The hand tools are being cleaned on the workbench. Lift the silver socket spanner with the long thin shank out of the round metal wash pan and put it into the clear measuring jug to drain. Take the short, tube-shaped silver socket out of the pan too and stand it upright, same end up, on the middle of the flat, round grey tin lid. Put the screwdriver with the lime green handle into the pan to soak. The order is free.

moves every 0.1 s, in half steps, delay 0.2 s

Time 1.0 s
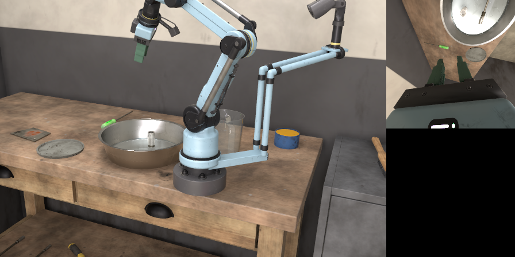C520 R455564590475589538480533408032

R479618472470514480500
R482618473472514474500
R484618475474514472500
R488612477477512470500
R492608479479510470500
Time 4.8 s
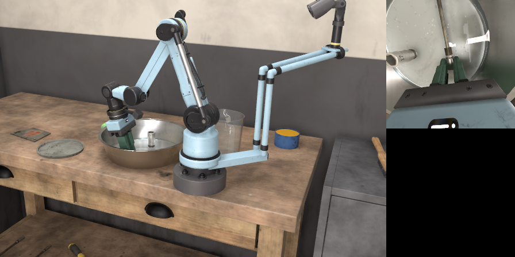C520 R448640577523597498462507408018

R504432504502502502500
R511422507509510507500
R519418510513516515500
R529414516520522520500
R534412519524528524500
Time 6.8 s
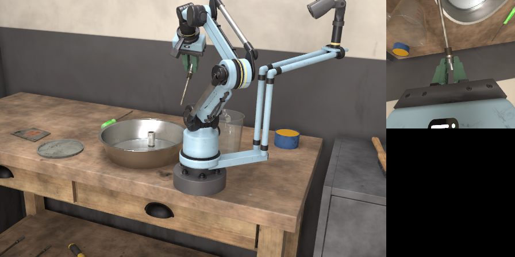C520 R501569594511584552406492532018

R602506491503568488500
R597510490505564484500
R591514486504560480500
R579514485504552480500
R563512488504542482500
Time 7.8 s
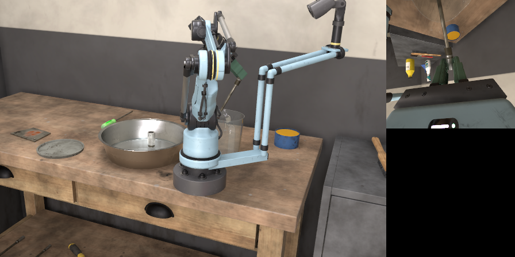C520 R541573589566571524466499594018

hold
R498518500
R494540499
R492560499
R490574499
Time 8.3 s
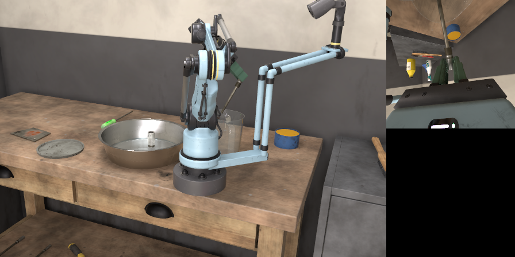C520 R541576589566571524467500594018

R490580497
R490582497
R490582497
R490580499
R490568499
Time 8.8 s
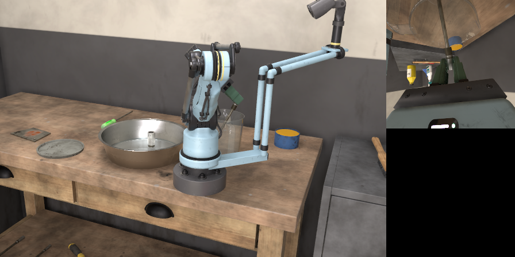C520 R538594589567571524467500594018

R492554499
R494538499
R496524498500500500514
R498512498
hold
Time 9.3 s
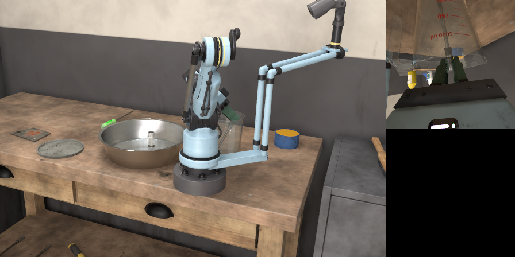C520 R536611588566571524467500594018

R500500500
hold
hold
hold
hold
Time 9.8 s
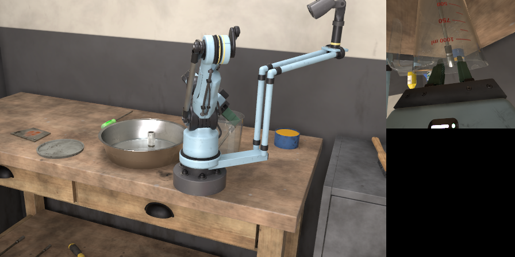C520 R536612588567571524467500594032

R492484499500496500500
R482468498500490502500
R468452497501486506500
R456444498503484512509
R442448503508490527500
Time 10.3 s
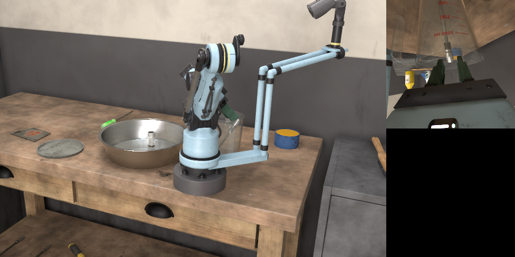C520 R533608588564572527462499593032

R429462512512502547515
R421476517513514559500
R421490519511520561504
R419500519511524561500
R413506520510526563500
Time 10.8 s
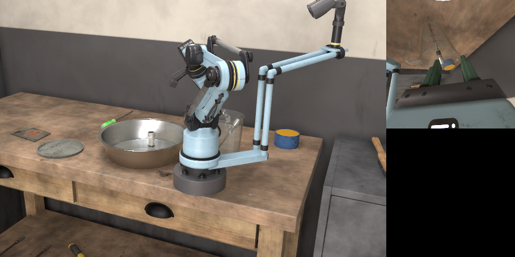C520 R516597590536587534467478592050

R409514516504528564500
R405524514499528562500
R403540510495528561500
R404554508489528561500
R412562504485524558500
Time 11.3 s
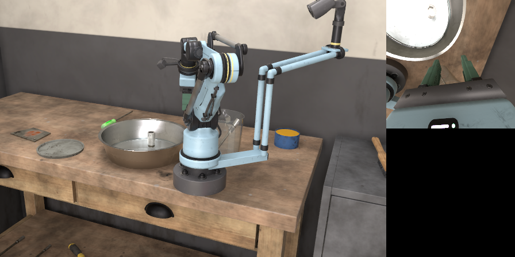C520 R493601594493594534507467594050

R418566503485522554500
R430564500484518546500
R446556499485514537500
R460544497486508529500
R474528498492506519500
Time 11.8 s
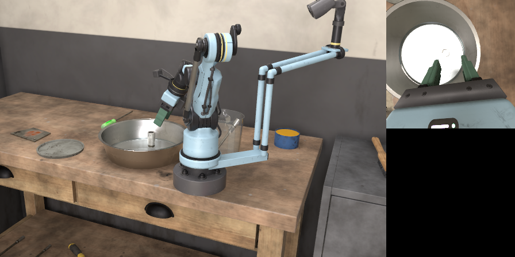C520 R471617594457586526537490593050

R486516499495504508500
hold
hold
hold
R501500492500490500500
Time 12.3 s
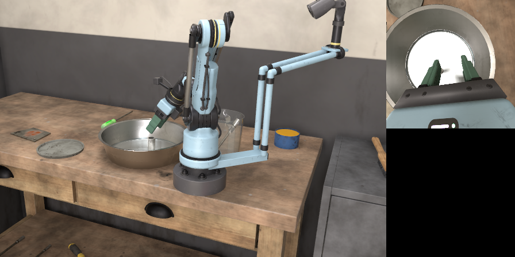C520 R466622594448582524541500591050

R504498482500478498500
R505496469498464498500
R507498459498456498500
R507498459500452500500
R505502461500454502500
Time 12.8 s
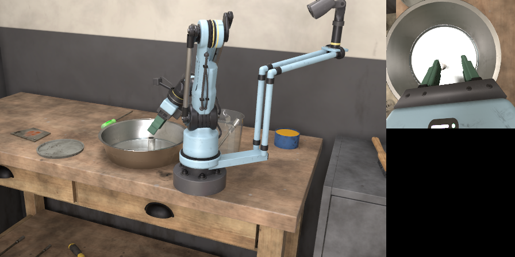C520 R467622589445583513523500597050

R496520472500468502500
R488538483500480502500
R485542489
R486536495
R488528499
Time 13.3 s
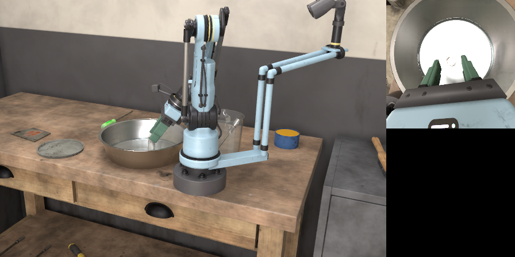C520 R467627582443582496493499600050

R492522501498500500460
R496512500498500500460
R500504500500500500460
hold
R500500500500500500460
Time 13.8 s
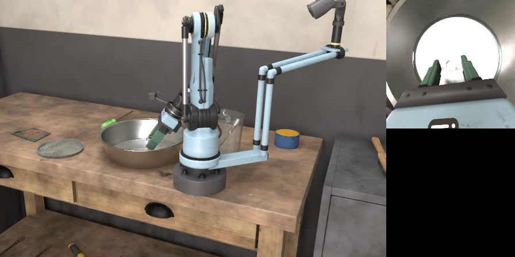C520 R464633581443582496492500600050

R500500500500500500471
hold
hold
hold
hold
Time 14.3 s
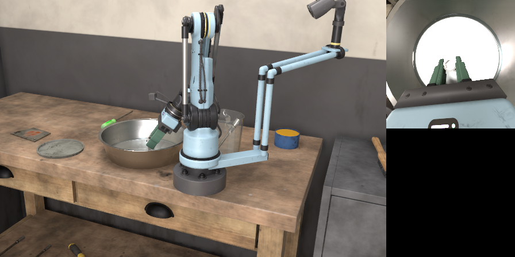C520 R464633581443582496492500600026

hold
R500482500
R500462500
R498444500
R492430503502500498500
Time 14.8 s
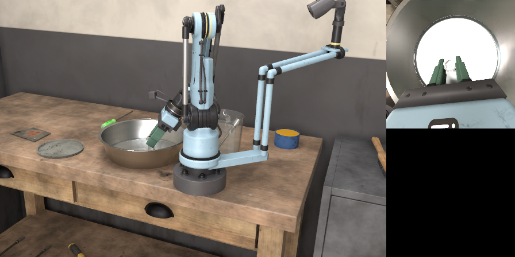C520 R464630581443582496492500600026

R476424506506498495500
R459424512509496493500
R437428519517496490500
R416436525521498492500
R398450527522500496500
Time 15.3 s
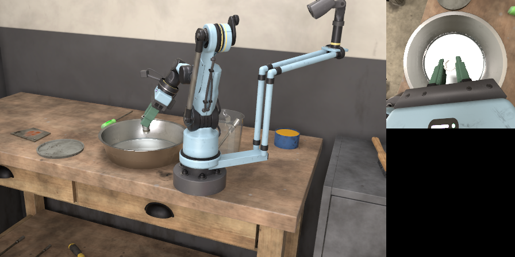C520 R458612583447585499490495599026

R388462526518504502500
R383478522511510507500
R379494518503512510500
R381512512495514510500
R382528508491514509500
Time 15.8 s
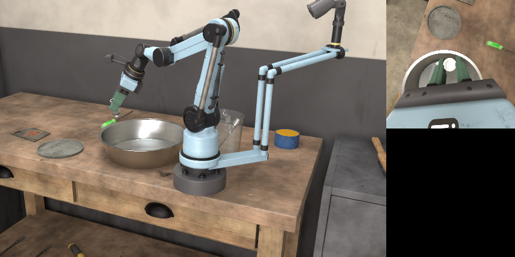C520 R433602588449585513493481598026

R388544506489514509500
R392556503487516509500
R404562500487514507500
R414564499486512505500
R430558500488510503500
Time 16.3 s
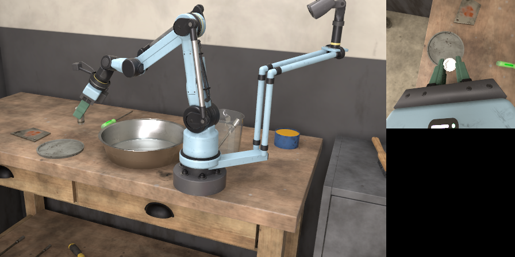C520 R401612590444582513508490599026

R446548499490510503500
R462536499492506501500
R476524500496504500500
R488514501
hold
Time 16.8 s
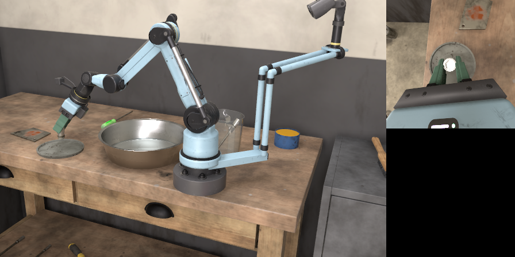C520 R385624590444582509515499599026

hold
hold
R502514500
R500528500
R500530500
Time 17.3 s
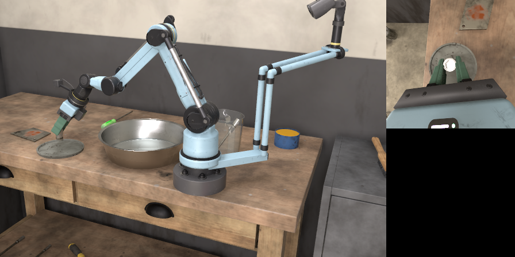C520 R384626590443582510516499599026

R500522500498500500522
R500512500
R500504500500500500500
hold
hold
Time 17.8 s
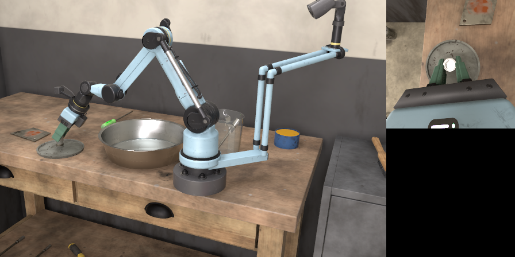C520 R384632590443582509516500599026

hold
hold
hold
R508484499
R516466501502500500500
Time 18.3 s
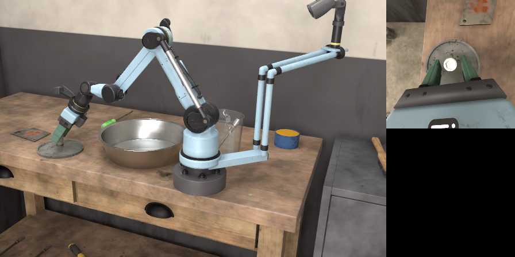C520 R384632590443582509516500599048

R525448514512494495500
R533444533523486490500
R535462557535476483500
R531486576544468478497
R529502584548462472500
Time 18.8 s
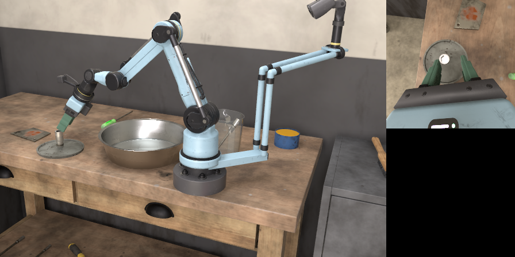C520 R390621594447583515509488599048

R529506584545462468500
R533506585541462464500
R535508585537460461500
R537510583532460455500
R537510583528460451500
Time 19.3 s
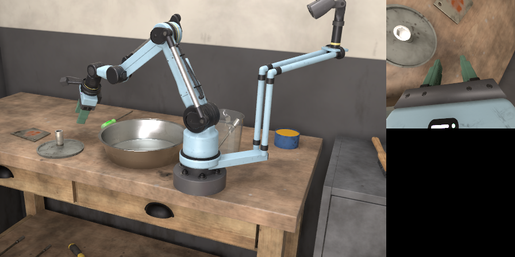C520 R399622616462586533467454583045

R539512581522462448500
R541516577515466446500
R542518573511468445500
R542520569507472445500
R535518555502478452500
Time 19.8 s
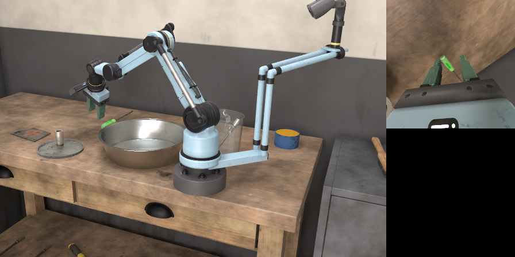C520 R409625638490590542423466554045

R528514546498484458500
R521510532497490470500
R514506521498494482500
R507504511499496490500
R502502504
